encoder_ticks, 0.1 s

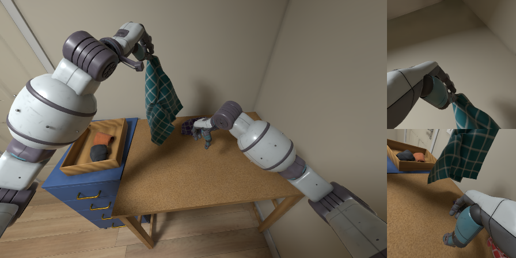R joints 53 36 -39 114 41 -80 20, 673 -103 973, 0 -1 -100, 88 48 0, 56, tips 21 20 153, 30 96 155, 6 96 155. L joints 69 36 -33 120 19 -61 39, 787 103 1359, 75 -21 -62, -60 18 -78, 0, tips 23 -51 151, 30 -70 154, 6 -67 152. Torso joints 524. Base. Head -6 41. Camera 165 -9 1507, 75 -8 -66, -10 -99 0
2646,2456,1609,3345,2516,1135,2271,56,21,20,153,30,96,155,6,96,155,2839,2457,1677,3412,2262,1357,2488,0,23,-51,151,30,-70,154,6,-67,152,524,0,0,2048,1982,2518

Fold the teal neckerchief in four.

2645,2456,1608,3345,2516,1136,2271,56,21,20,153,30,96,155,6,97,155,2839,2460,1674,3411,2262,1360,2491,0,24,-70,143,29,-53,147,6,-63,151,525,0,0,2048,1982,2518
